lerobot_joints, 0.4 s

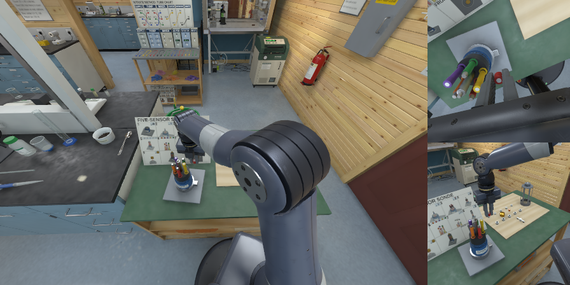R joints -67 38 72 -1 70 42, 263 464 245, 1 -1 -100, 41 -91 1, 15. Torso joints 551. Base. Head 33 49. Camera 6 198 774, 56 36 -75, 54 -84 0
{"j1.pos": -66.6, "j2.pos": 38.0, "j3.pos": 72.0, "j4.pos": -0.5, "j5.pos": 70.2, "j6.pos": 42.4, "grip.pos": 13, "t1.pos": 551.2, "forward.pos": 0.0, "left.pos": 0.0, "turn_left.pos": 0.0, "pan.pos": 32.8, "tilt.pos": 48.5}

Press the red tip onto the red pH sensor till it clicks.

{"j1.pos": -74.5, "j2.pos": 40.1, "j3.pos": 65.3, "j4.pos": -0.3, "j5.pos": 74.6, "j6.pos": 54.5, "grip.pos": 0, "t1.pos": 551.2, "forward.pos": 0.0, "left.pos": 0.0, "turn_left.pos": 0.0, "pan.pos": 32.6, "tilt.pos": 48.5}
